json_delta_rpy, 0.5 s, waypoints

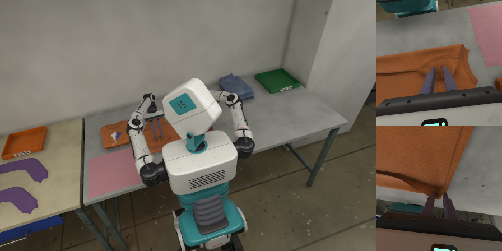R 438 -200 838, -67 -1 -74, 1 -100 0, 25. L 496 142 843, -52 0 -86, -1 100 0, 25. Base. Camera -654 199 1936, 72 -17 -67, -29 -95 -8

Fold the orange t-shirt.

{"right": {"position": {"x": 56.8, "y": 0.3, "z": 14.1}, "rotation": {"roll": 0.2, "pitch": -21.7, "yaw": -0.1}}, "left": {"position": {"x": 67.8, "y": 0.8, "z": 15.5}, "rotation": {"roll": 0.2, "pitch": -23.6, "yaw": -0.1}}}
